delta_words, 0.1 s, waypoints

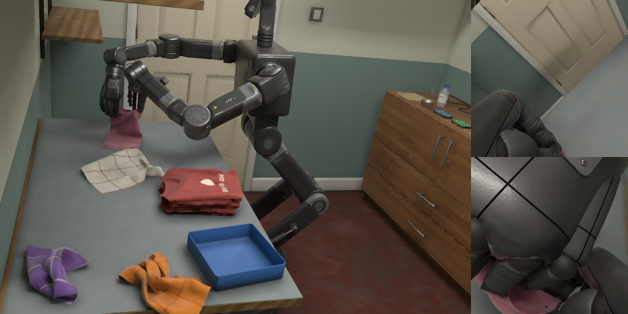R -389 690 1869, -2 99 16, 10 17 -98, 0, tips 16 42 123, 21 57 126, 4 56 126, -12 50 122, -27 52 109. L -289 661 1881, -2 99 14, 6 14 -99, 0, tips 15 -40 126, 18 -48 125, 5 -49 127, -12 -47 122, -28 -49 109. Base. Camera 784, 5 40 92, 99 -13 0

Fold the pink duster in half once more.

R right 1 away 31 tipaway 0t502516493i499487496m501495497r500500500l500500500 L right 1 away 30 tipaway 0t502472489i502513495m499508495r500499500l500500500 B507525500
